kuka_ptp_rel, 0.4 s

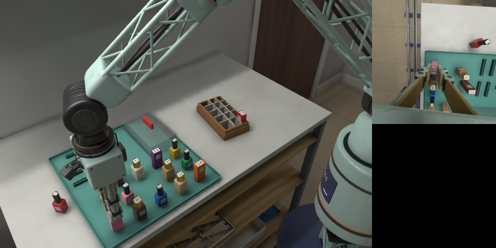R joints -24 41 90 0 49 -16, 801 344 100, 0 0 -100, 65 -76 0, 19. Torso joints 23. Base. Camera 528 831 827, 11 -76 -64, -99 -13 -2

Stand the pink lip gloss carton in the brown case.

PTP_REL {A1 3.01, A2 -6.96, A3 3.89, A4 1.81, A5 3.34, A6 -12.40}
GRIP(14.5)
